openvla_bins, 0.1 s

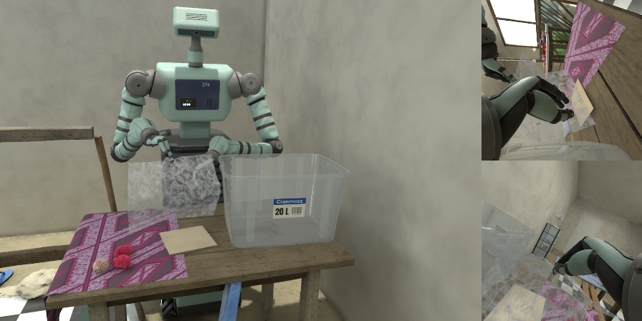R -230 -2 1070, 51 85 -14, 27 -31 -91, 0, tips 11 36 105, 14 45 106, 5 38 53. L -137 101 1197, 22 89 -40, 83 5 56, 13, tips 13 -27 105, 18 -52 106, 4 -52 105. Camera 1109, 2 -97 -24

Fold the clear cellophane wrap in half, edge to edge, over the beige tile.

128 128 128 128 128 128 1 128 128 128 128 128 128 128 128 128 128 128 128 128 128 128 42 128 128 128 128 128 128 128 128 128
